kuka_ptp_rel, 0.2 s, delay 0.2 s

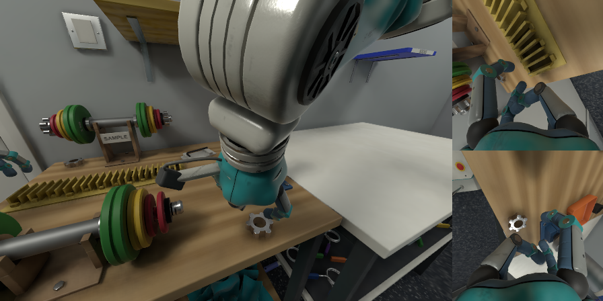R joints 90 31 -94 129 -118 93 -13, 344 -102 80, 40 -17 -90, 59 -71 40, 1, tips 0 24 85, 36 0 123, 0 38 123, -37 0 123. L joints 48 73 -56 94 -98 46 -136, 557 378 64, 47 -27 -84, -87 -29 -39, 0, tips 0 -23 84, 36 0 123, 0 -12 124, -36 0 123. Torso joints 425. Base. Head -14 24. Camera 166 -23 252, 89 -22 -40, -25 -97 0

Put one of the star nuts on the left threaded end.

R: PTP_REL {A1 3.28, A2 -5.84, A3 -5.88, A4 -2.25, A5 1.92, A6 1.47, A7 1.95}
R: GRIP(0.9)
L: PTP_REL {A1 2.05, A2 -6.56, A3 -2.11, A4 -8.79, A5 -8.27, A6 -4.41, A7 -4.34}
